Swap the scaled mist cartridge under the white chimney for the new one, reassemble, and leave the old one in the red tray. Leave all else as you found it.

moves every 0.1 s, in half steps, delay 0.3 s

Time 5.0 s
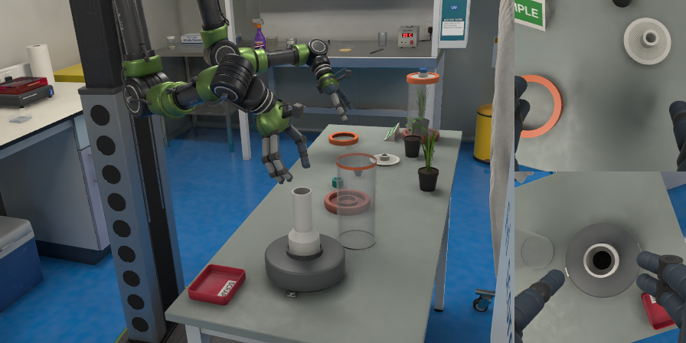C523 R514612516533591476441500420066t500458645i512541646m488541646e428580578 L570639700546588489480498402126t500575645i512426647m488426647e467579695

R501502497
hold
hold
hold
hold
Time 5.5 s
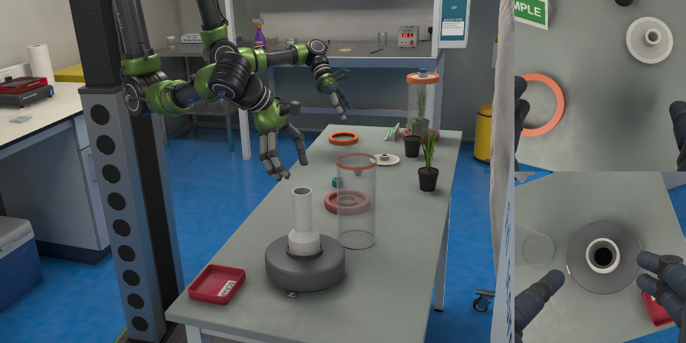C523 R514611518533591475441500420066t500458645i512541646m488541646e428580579 L570639701546588488480498402126t500575645i512426647m488426647e467579695

hold
hold
R506510495
R512524489t500504500i500496500m500496500
R518544486t500505500i500495500m500495500
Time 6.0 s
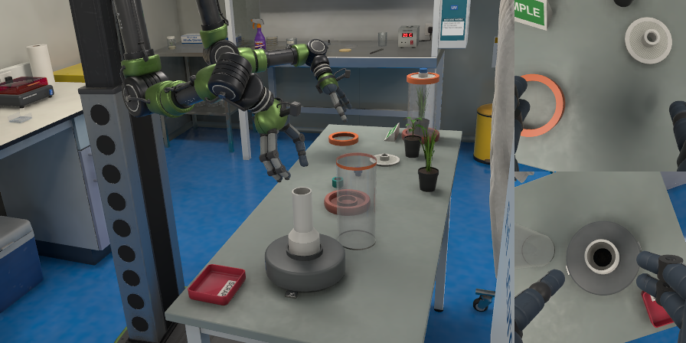C523 R513611517533591475441500420066t500458645i512541646m488541646e428580579 L570639701546588488480498402126t500575645i512426647m488426647e467579695

R518560486t500505500
R512566489t500505500i500495500m500495500
R504566495t500505500i500495500m500495500
R498554501t500505500i500495500m500495500
R496540502t500505500i500495500m500495500
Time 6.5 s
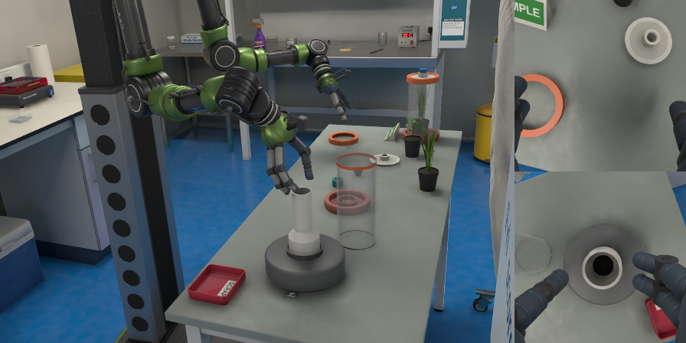C523 R517619515533591476441500420058t500462645i512537646m488537646e430580577 L570639701546588489480498402126t500575645i512426647m488426647e467579695

R498522501t500505500i500495500m500495500
Rt500505500i500495500m500495500
Rt500505500i500495500m500495500
Rt500505500i500495500m500495500
Rt500505500i500495500m500495500
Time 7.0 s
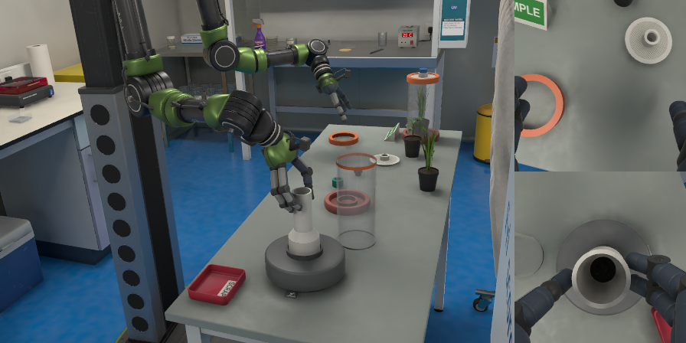C523 R517629515533591475441500420044t500469645i512530646m488530646e430580577 L570639701546588489480498402126t500575645i512426647m488426647e467579695

Rt500501500i500499500m500499500
Rt500506498i500495499m500495499
Rt500513496i500491497m500491497
Rt500517494i500488496m500487496
R497498499t500515495
R496498500t500516495i500487497m500487497
hold
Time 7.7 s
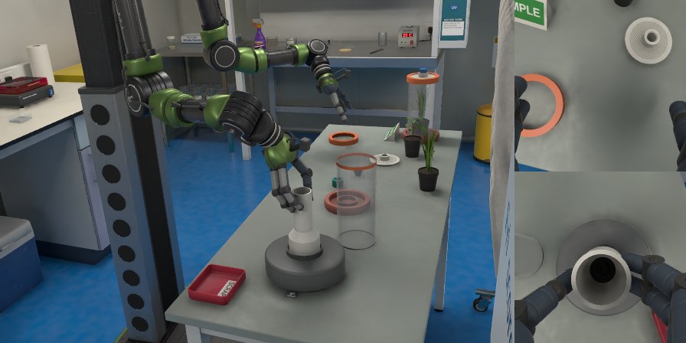C523 R517629515533591475441500420036t500474645i512527647m488527647e430580577 L570639701546588489480498402126t500575645i512426647m488426647e467579695

hold
hold
R498482501
R498464501
R498440501
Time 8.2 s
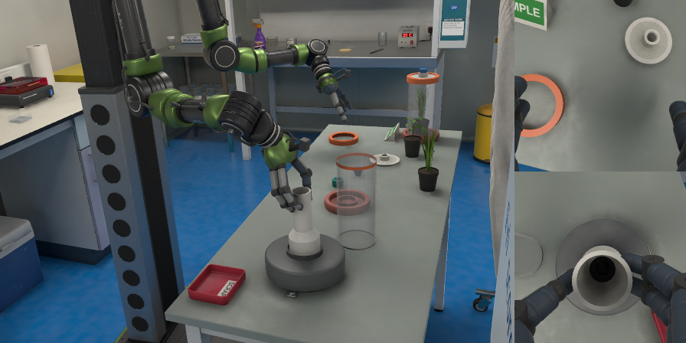C523 R517629515533591475441500420034t500475645i512526646m488526646e429580577 L570639701546588489480498402126t500575645i512426647m488426647e467579695

R499424498
R504410495
R511412487
R539448466500502500500
R567492442
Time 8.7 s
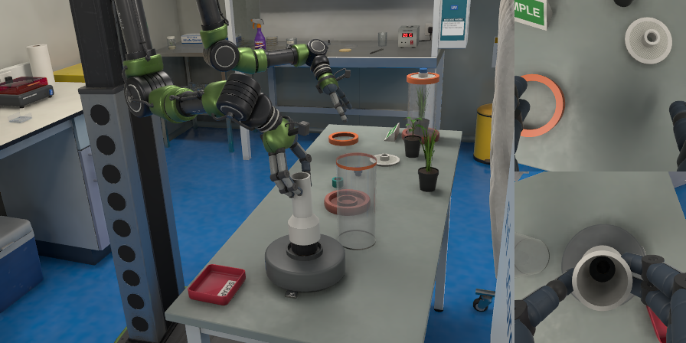C523 R517619514533591475440500420034t500475645i512526646m488526646e430580577 L570639701546588489480498402126t500575645i512426647m488426647e467579695

R584528427
R588546422502502499500
R586554423
R582558428
R571560438499502498500
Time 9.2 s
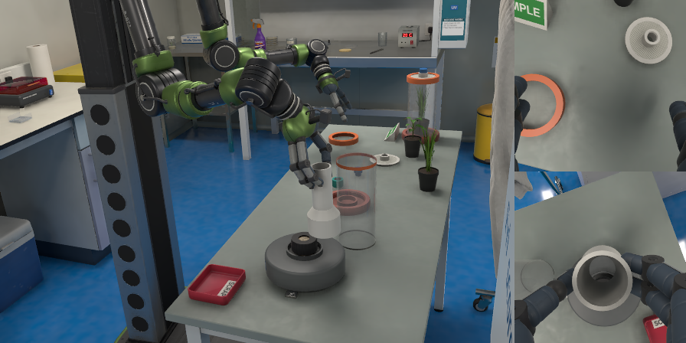C523 R529613504532591475440500420034t500475645i512526646m488526646e440577567 L570639701546588488480498402126t500575645i512426647m488426647e467579695

R559564449
R542570464
R528576476
R512572489
R503562496
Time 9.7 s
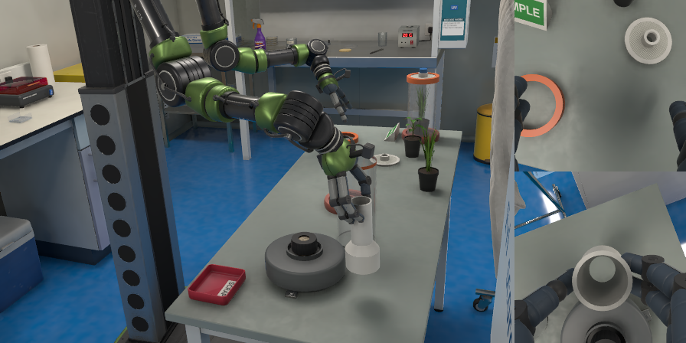C523 R546627489532592476439501421034t500475645i512526646m488526646e456568551 L570639701546588489480498402126t500575645i512426647m488426647e467579695

R498544501
R497530504
R496516502
R498508501
R498502501
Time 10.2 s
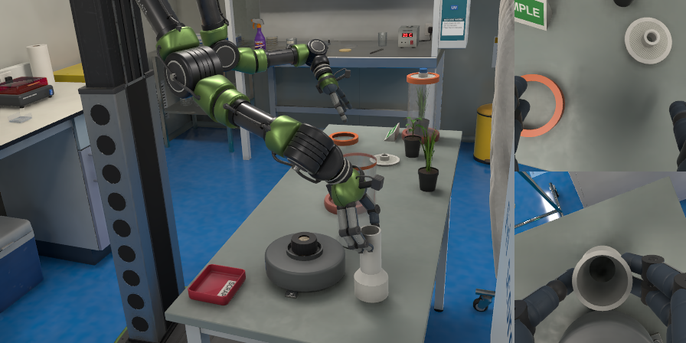C523 R549641487532591475439501421034t500475645i512526646m488526646e462561545 L570639701546588489480498402126t500575645i512426647m488426647e467579695

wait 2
Rt500507498i500493498m500493498
R496500502t500501500i500499500m500499500
Rt500499500i500502500m500502500
Rt500498500i500503500m500503500
Rt500497500i500504500m500504500
Rt500492500i500508500m500508500
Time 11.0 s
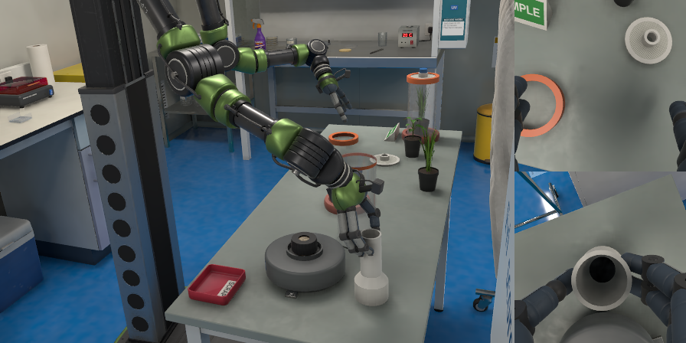C523 R549643487533591475439500421036t500473645i512526646m488527646e463560544 L570639701546588489480498402126t500575645i512426647m488426647e467579695

Rt500488500i500511500m500510500
Ri500509500
hold
hold
Rt500499501
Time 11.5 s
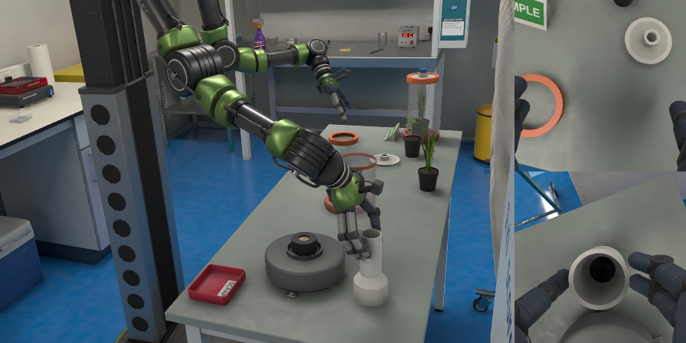C523 R549643487532591475439501421054t500464645i512536647m488536647e463560544 L570639701546588489480498402126t500575645i512426647m488426647e467579695

Rm500501500
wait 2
R498496501
hold
R498486501t500496500i500504500m500504500
R496472502
R496452502m500504500
R498432501
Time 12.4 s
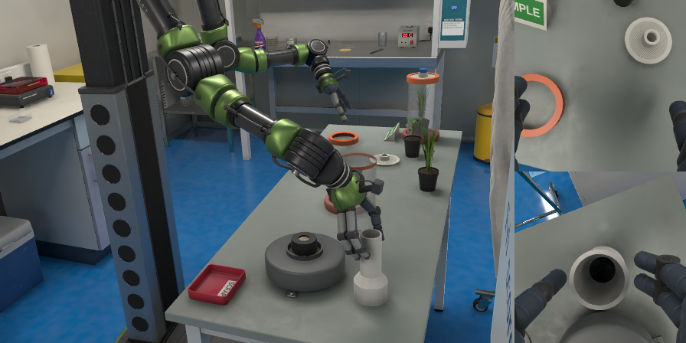C523 R549643487533591475439501421062t500460646i512539647m488539646e463560544 L570639701546588489480498402126t500575645i512426647m488426647e467579695

R496422505500506500500
R489426510504512503500
R478448518508522503500
R470474525511532503500
R465500532514538504500
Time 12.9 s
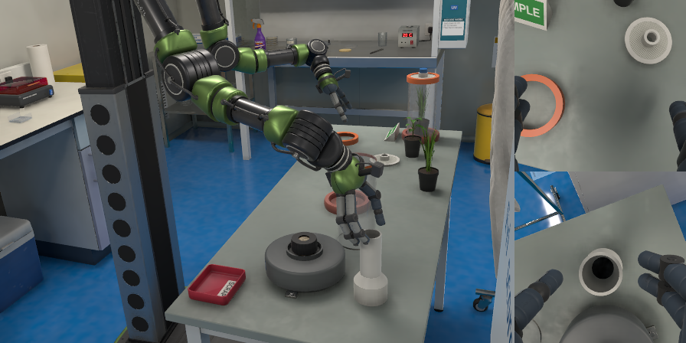C523 R549632487532591475438501422070t500456646i512543647m488543647e460564547 L570639701546588489480498402126t500575645i512426647m488426647e467579695

R465510532514540504500
R465516532515540503500
R465520532515540503500
R465522532514540504500
R464522530514540504500
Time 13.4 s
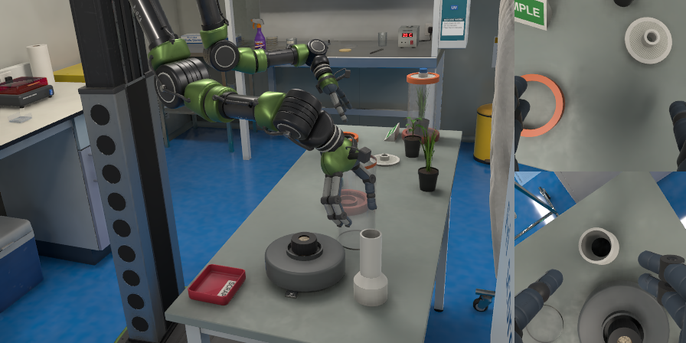C523 R543627492524594476421504438070t500456646i512543647m488543646e453570555 L570639701546588489480498402126t500575645i512426647m488426647e467579695

R464522530514542504500
R464524530514542504500
R464524530514540504500
R463526533514540504500
R464524530514540504500
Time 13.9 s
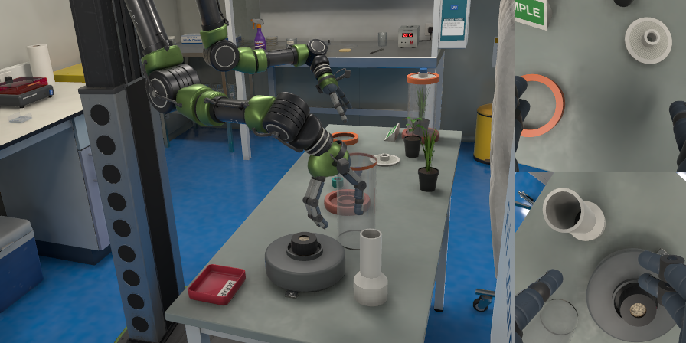C523 R535632499514597481406507467070t500456646i512543647m488543646e447574562 L570639701546588489480498402126t500575645i512426647m488426647e467579695

R464524530514540504500
R464524530514540504500
R464524530514540504500
R464524530514540504500
R467522527514538504500
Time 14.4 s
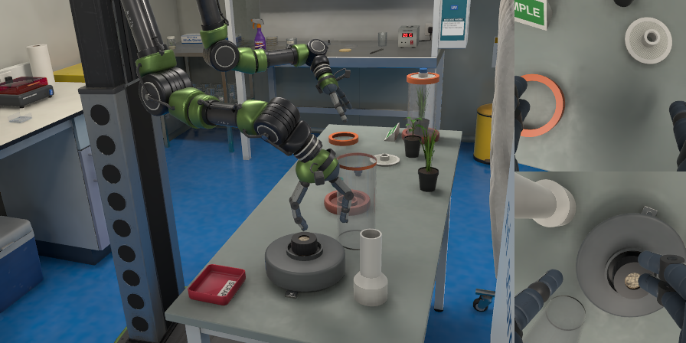C523 R527638506506599489400506498070t500456646i512543647m488543646e441577569 L570639701546588489480498402126t500575645i512426647m488426647e467579695

R471520522511530503500
R477514517508522503500
R484508513505514502500
hold
R496500502
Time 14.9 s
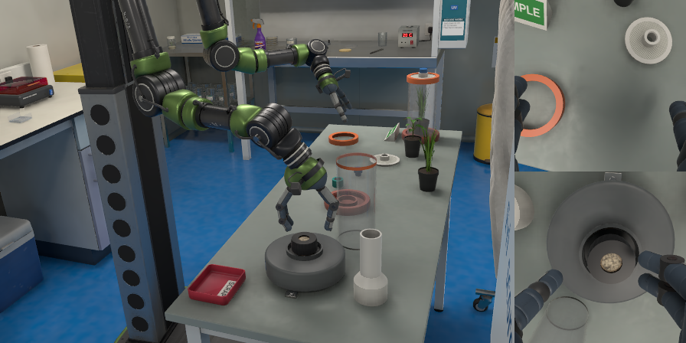C523 R520643512501600498404501528070t500456646i512543647m488543646e436579574 L570639701546588489480498402126t500575645i512426647m488426647e467579695

hold
hold
R499508498
R498520496
R498532496
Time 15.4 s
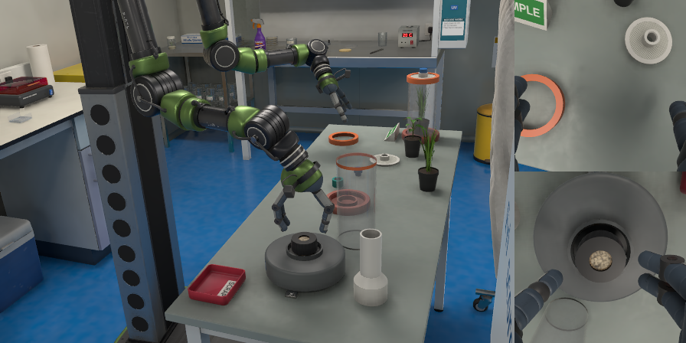C523 R518644514500600500406500534070t500456646i512543647m488543646e435579575 L570639701546588489480498402126t500575645i512426647m488426647e467579695

R499538498
R497536499
R498530501
hold
R498506501
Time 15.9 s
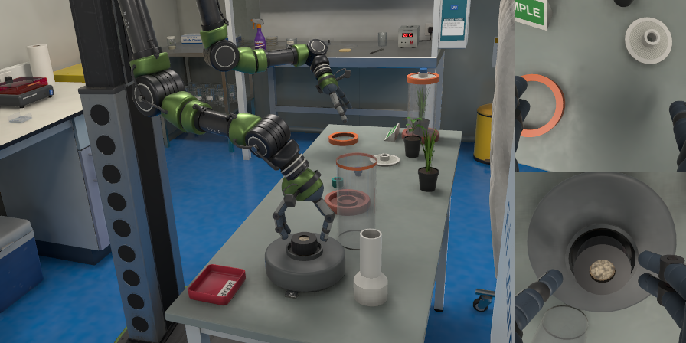C523 R518650513500600501406500534070t500456646i512543647m488543646e436579574 L570639701546588489480498402126t500575645i512426647m488426647e467579695

hold
Rt500504500i500496500m500496500
R498500501i500495500m500495500
R498502501t500505500i500495500m500495500
Rt500505500i500495500m500495500
Rt500505500i500495500m500495500
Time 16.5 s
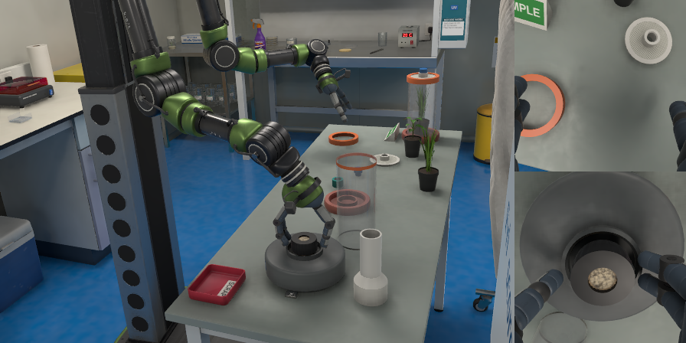C523 R518653513500600500406500534067t500457646i512542647m488542647e437579573 L570639701546588489480498402126t500575645i512426647m488426647e467579695

Rt500505500i500495500m500495500
Rt500505500i500495500m500495500
Rt500505500i500501500m500499500
Rt500506499i500496500m500496500
Rt500518495i500486497m500486497
